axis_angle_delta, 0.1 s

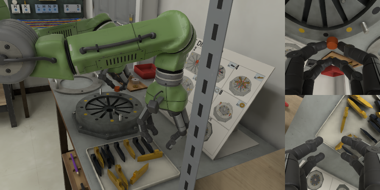R 478 -229 110, 0 0 -100, -74 67 0, 34, tips 18 -25 146, 18 25 146, -18 25 146, -18 -25 146. L 460 158 87, 30 36 -88, -77 64 0, 17, tips 18 15 146, 18 -18 146, -18 -5 146, -18 5 146. Base. Camera 257 -685 472, 30 84 -44, 95 -31 6

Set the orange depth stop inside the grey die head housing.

right position: 0.0 0.0 0.0; rotation: -0.18 -0.98 -0.06 0.1; gripper: 3.4; thumb: 0.0 0.0 0.0; index: 0.0 0.0 0.0; middle: 0.0 0.0 0.0; ring: 0.0 0.0 0.0
left position: -2.4 -4.9 0.0; rotation: -0.20 0.19 0.96 2.6; gripper: 0.2; thumb: 0.0 -1.2 -0.5; index: 0.0 1.9 -0.8; middle: 0.0 1.9 -1.0; ring: 0.0 -1.9 -1.0
base: 0.0 0.0 0.0
